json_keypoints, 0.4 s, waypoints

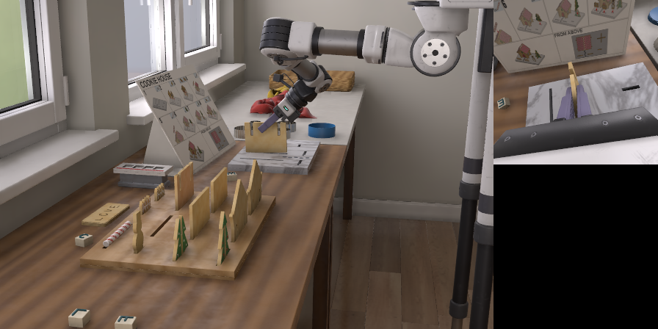R 705 -374 98, 73 -1 -68, 0 -100 1, 7. Base. Camera 327 1552 511, 21 -94 -26, -98 -22 0
{"arm": {"points": [617.2, -372.8, 179.8, 705.3, -360.2, 98.3, 705.3, -387.1, 98.5]}, "base": [0.0, 0.0, 0.000]}

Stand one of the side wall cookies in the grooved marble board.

{"arm": {"points": [611.7, -372.7, 169.7, 703.1, -359.6, 91.8, 703.1, -387.4, 92.1]}, "base": [-0.1, -0.1, 0.000]}
